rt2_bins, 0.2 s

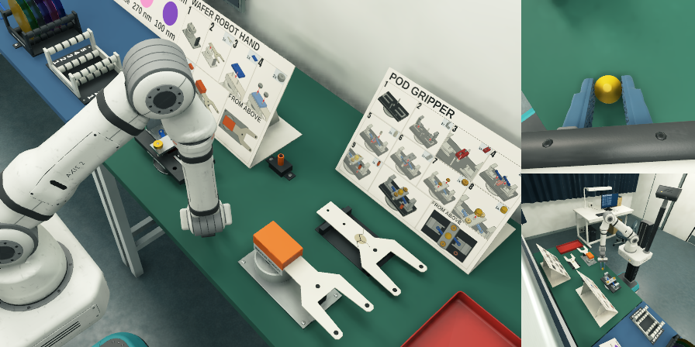R 456 -33 28, 31 51 -80, 85 -53 -1, 27. Base. Camera 24 -737 1142, 42 49 -76, 75 -66 0

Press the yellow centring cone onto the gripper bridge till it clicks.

0 128 128 151 125 123 125 255 128 128 128
